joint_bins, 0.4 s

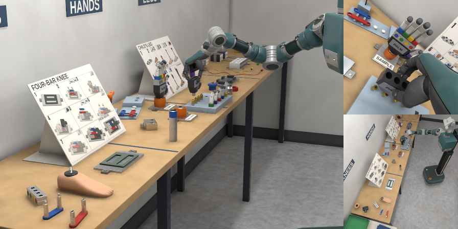R joints 40 49 -25 97 33 -88 44, 603 -345 919, -2 0 -100, 90 -43 -2, 22, tips 15 29 124, 24 66 125, 6 66 125, -10 41 56, -22 41 51. Torso joints 665. Base. Camera 881 2037 1408, -7 -96 -26, -100 7 0

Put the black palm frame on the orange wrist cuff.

155 84 104 105 102 117 139 20 128 128 128 128 128 128 128 128 128 128 129 127 128 128 128 128 128 128 128
